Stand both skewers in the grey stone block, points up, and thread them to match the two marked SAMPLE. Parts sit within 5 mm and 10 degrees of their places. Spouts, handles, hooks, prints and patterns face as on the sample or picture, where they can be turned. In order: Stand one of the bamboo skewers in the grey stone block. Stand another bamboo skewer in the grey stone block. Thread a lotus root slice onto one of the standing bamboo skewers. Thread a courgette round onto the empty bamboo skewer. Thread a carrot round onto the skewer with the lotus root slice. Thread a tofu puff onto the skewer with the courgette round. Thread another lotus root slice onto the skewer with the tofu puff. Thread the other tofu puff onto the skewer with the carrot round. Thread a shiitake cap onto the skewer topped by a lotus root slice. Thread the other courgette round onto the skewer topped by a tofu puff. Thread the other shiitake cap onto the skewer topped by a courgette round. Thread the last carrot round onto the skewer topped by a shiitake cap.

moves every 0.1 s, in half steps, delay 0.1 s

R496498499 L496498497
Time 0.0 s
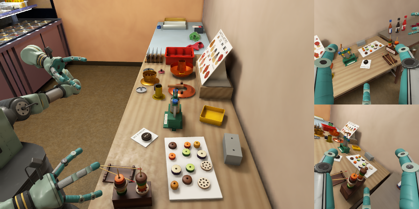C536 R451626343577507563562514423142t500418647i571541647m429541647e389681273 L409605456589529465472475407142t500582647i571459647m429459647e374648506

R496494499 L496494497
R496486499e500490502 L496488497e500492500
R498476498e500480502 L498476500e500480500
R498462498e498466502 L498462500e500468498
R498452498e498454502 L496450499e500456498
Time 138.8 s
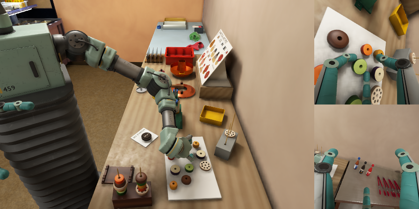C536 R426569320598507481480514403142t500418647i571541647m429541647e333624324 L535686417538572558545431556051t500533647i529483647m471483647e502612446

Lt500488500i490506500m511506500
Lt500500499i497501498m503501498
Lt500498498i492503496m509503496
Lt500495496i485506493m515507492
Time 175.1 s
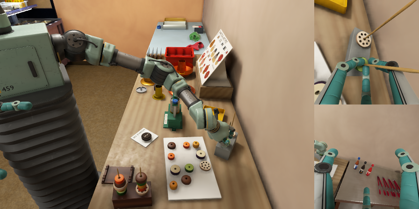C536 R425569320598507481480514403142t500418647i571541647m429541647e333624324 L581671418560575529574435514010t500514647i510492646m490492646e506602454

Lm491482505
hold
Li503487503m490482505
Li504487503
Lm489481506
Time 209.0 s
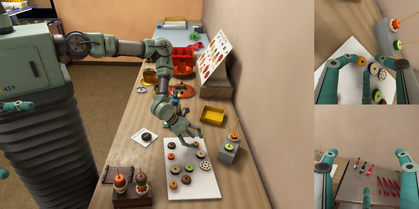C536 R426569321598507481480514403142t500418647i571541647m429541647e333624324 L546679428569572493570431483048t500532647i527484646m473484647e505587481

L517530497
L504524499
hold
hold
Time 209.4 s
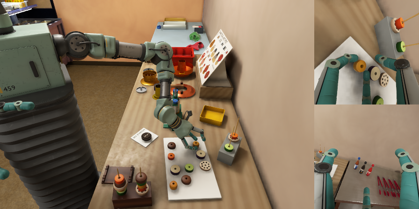C536 R426569320598507481480514403142t500418647i571541647m429541647e333624324 L549684427570572494570431484048t500532647i527484646m473484647e505590479

Lt500496500i497502500m504502500
Lt500488500i490506500m510506500
Lt500488500m510506500
Lt500488500i490506500m511507500
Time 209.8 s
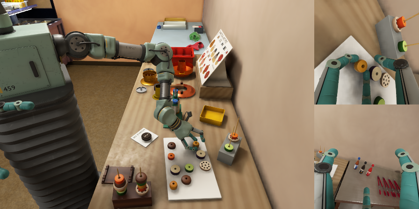C536 R426569321598507481480514403142t500418647i571541647m429541647e333624324 L549685427570572494570430484041t500528647i525486647m476485647e505591479

Lt500500499i497501498m503501498
Lt500499497i492503495m508503495
Lt500496496i486506492m514506492
Lt500491496i483507492m517508492
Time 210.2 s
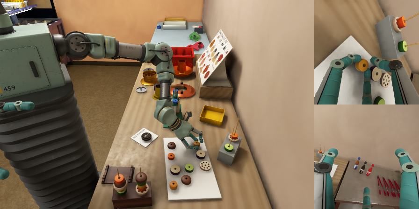C536 R426569321598507481480514403142t500418647i571541647m429541647e333624324 L549685427570572494570431484030t500520646i523489647m478490647e505591479

Lt500493497m516506493
hold
hold
hold
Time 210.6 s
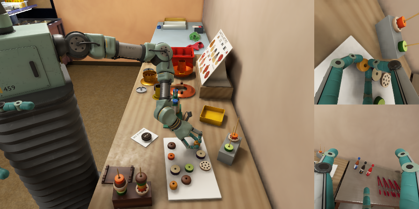C536 R426569321598507481480514403142t500418647i571541647m429541647e333624324 L549685427570572494570431484021t500512642i522494645m480494645e505591479

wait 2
L498480500
L500460498
L505432493502500502500
L511412488
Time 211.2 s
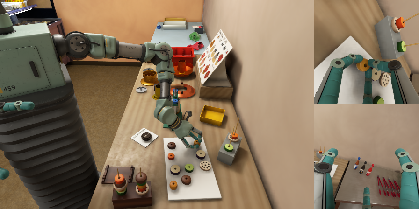C536 R426569321598507481480514403142t500418647i571541647m429541647e333624324 L549683427570572494570430484021t500512641i522494645m480494645e505590479

L523390476501502504500
L533378468501504506500
L543368459500504508500
L545366456502504509500
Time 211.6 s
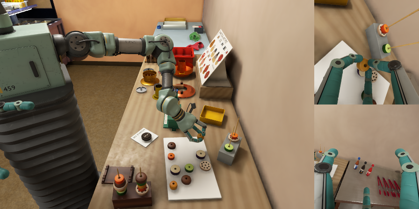C536 R426569321598507481480514403142t500418647i571541647m429541647e333624324 L552668424568573494571432483021t500512641i522494645m480494645e506581482

L548366452502506509500
L548368452502506509500
L550376455500506508500
L549390457500504508500
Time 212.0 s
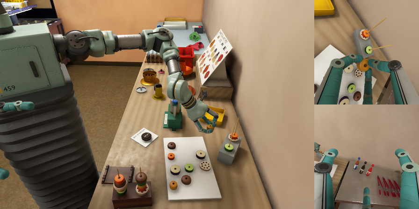C536 R426569321598507481480514403142t500418647i571541647m429541647e333624324 L560648416564576493574436480021t500512641i522494645m480494645e506575483

L550428463501504506500
L550464471
L536492483500502502500
hold
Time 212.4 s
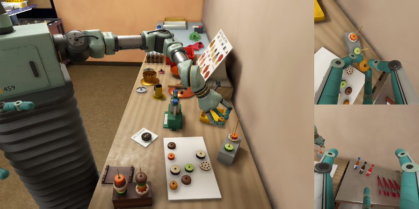C536 R426569321598507481480514403142t500418647i571541647m429541647e333624324 L569634410561579492576439478021t500512641i522494645m480494645e507576479

hold
hold
hold
hold
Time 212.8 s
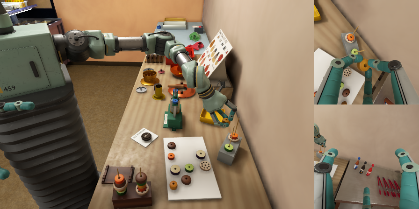C536 R426569321598507481480514403142t500418647i571541647m429541647e333624324 L572635409560579492576439478021t500512641i522494645m480494645e508577478

hold
L498496500
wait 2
L511496504
L527496507
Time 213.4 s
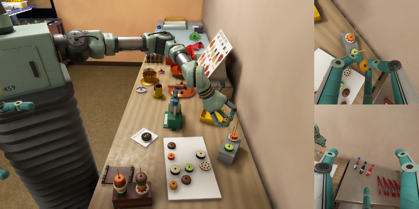C536 R426569320598507481480514403142t500418647i571541647m429541647e333624324 L572635409561579492576439478021t500512641i522494645m480494645e508577478

L543496510
L547498509
L543504508
L535510507
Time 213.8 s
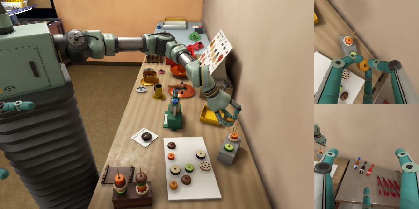C536 R426569321598507481480514403142t500418647i571541647m429541647e333624324 L577635410560579492576439478021t500512641i522494645m480494645e508578476

L523516507
L511518506
L502518502
L498518502
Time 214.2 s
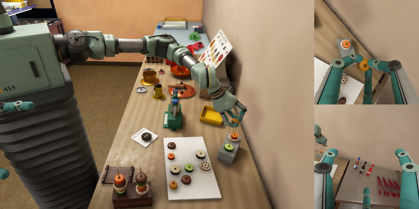C536 R426569321598507481480514403142t500418647i571541647m429541647e333624324 L582637411560579492576439478021t500512641i522494645m480494645e508580474

L496516501
L496516501
L496516501
L498516502
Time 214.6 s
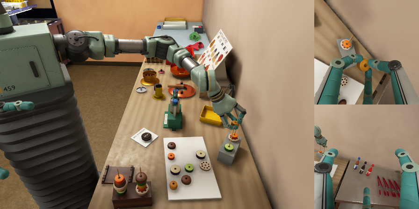C536 R426569321598507481480514403142t500418647i571541647m429541647e332624324 L582641411561579492576439478021t500512642i522494645m480494645e508581474

hold
L498506502
hold
hold
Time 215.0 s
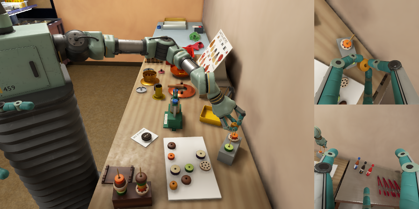C536 R426569321598507481480514403142t500418647i571541647m429541647e333624324 L582643411561579492576439478021t500512642i522494645m480495645e508581474

hold
L496508499
L496520499
L494538497502500500500
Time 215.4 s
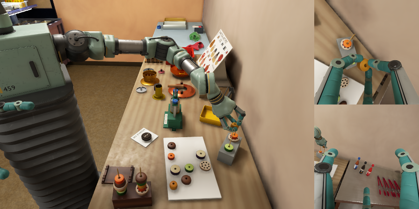C536 R426569321598507481480514403142t500418647i571541647m429541647e333624324 L582643411561579492576439478021t500512642i522494645m480495645e508581474

L494550497504500503500
L494562497507500505500i484501494
L496568497511498508500m514501495
L503570496511498506500
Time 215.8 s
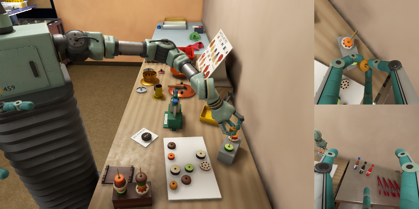C536 R426569321598507481480514403142t500418647i571541647m429541647e333624324 L582650410560580493577440477021t500512642i522495645m480495644e509585471

L507570495509498506500
L511566494
L511560494
L509550496
